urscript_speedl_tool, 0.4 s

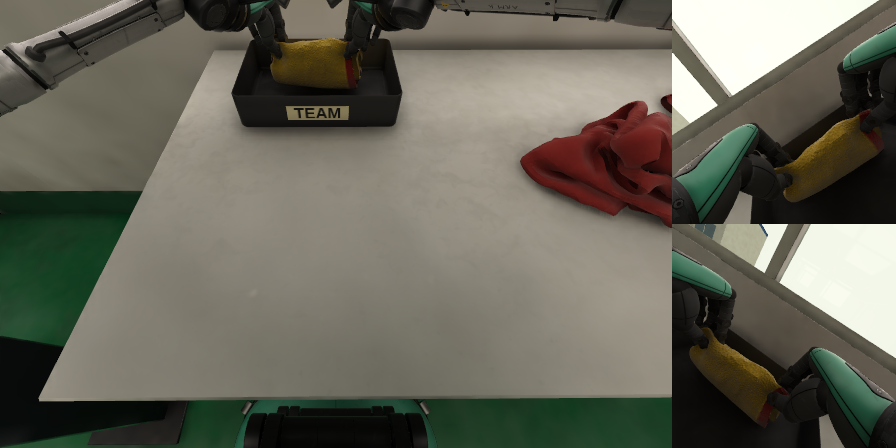R 31 248 577, -21 91 36, -16 -40 90, 2, tips 25 33 125, 21 53 126, 6 48 124, -13 47 121, -28 49 110. L -110 249 582, 19 90 38, -12 41 -91, 4, tips 10 -34 124, 21 -51 126, 4 -55 128, -12 -47 122, -28 -49 109. Base. Head 0 41. Camera 1149, 0 84 54, 100 0 0

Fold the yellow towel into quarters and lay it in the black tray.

speedl(in_tool([0.001, -0.026, 0.004, 0.09, -0.01, 0.01]), a=5) # right
rq_move(255) # right
set_thumb([0.000, 0.000, 0.000]) # right
set_index([0.000, 0.000, 0.000]) # right
set_middle([0.000, 0.000, 0.000]) # right
set_ring([0.000, 0.000, 0.000]) # right
set_little([0.000, 0.000, 0.000]) # right
speedl(in_tool([0.002, 0.025, 0.003, -0.10, 0.00, 0.00]), a=5) # left
rq_move(255) # left
set_thumb([0.000, 0.000, 0.000]) # left
set_index([0.000, 0.000, 0.000]) # left
set_middle([0.000, 0.000, 0.000]) # left
set_ring([0.000, 0.000, 0.000]) # left
set_little([0.000, 0.000, 0.000]) # left
set_base([0.000, 0.000, 0.000])
set_head([0.00, 0.00])
